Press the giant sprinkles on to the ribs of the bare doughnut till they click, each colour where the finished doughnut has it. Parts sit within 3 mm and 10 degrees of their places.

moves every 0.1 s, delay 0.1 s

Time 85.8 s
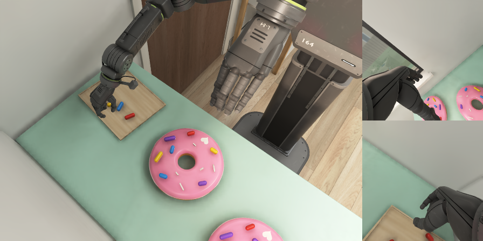C560 R434694372504600496421500439012t513522604i512558605m506536562r492534555l482533550e500632443 L522587317500600500564500577080t513510603i518411604m503410605r489410602l476412586e613545327

R464532542504516503500
R478535527504515503500
R490528513503511502500
R497518505
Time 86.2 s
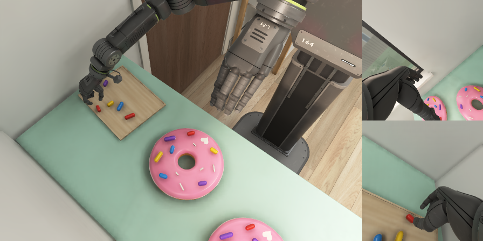C560 R423703385501600499412500453012t513522604i512558605m506536562r492534555l482533550e500636439 L521587317500600500564500577080t513510603i518411604m503410605r489410602l476412586e613545327

R501508501501503501500
hold
R502500500
hold
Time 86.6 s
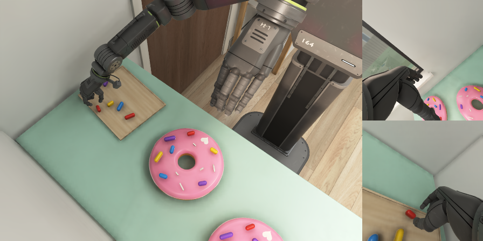C560 R422707386500600500410500457012t513522604i512558605m506536562r492534555l482533550e500637438 L522587317500600500564500577080t513510603i518411604m503410605r489410602l476412586e613545327

hold
hold
R503504497
R505509494
R505513494
